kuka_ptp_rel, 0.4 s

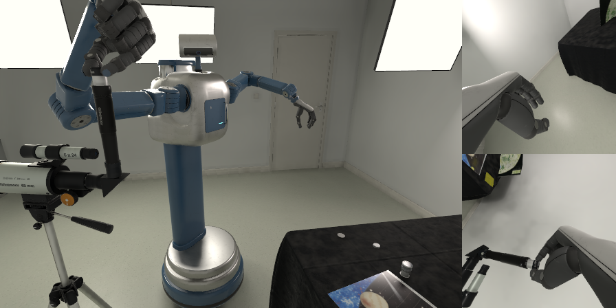R joints 78 85 -34 95 58 -83 -36, 622 -833 775, 20 -75 -63, 96 27 -1, 10, tips 22 45 176, 22 88 178, 9 64 89, -14 60 80, -31 59 72. L joints 66 116 -74 129 63 -55 57, 460 658 388, 1 0 -100, -87 -49 0, 40, tips 21 -36 177, 30 -97 178, 6 -97 178, -17 -98 173, -39 -101 155. Torso joints 496. Camera 1095 -1065 765, -58 75 -32, 80 60 -1

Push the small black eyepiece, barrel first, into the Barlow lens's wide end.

R: PTP_REL {A1 -0.06, A2 -0.20, A3 -0.04, A4 -0.13, A5 -0.19, A6 0.07, A7 0.04}
R: GRIP(0.0)
L: PTP_REL {A1 -0.02, A2 -0.08, A3 0.04, A4 -0.02, A5 -0.01, A6 -0.04, A7 0.02}
L: GRIP(40.4)
